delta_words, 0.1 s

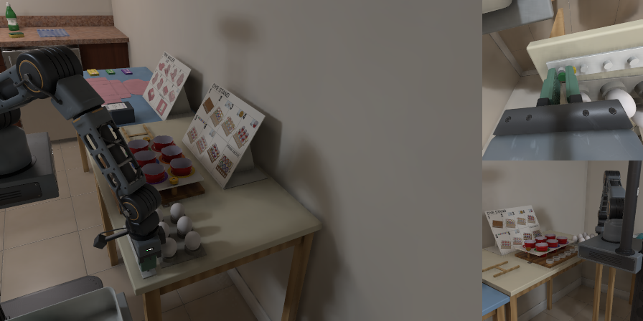R -200 673 639, 0 100 1, -48 0 88, 13. Base. Camera 705, 3 49 87, 100 -6 0

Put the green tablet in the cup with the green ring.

R left 7 up 24 away 21 close 3 B500500500
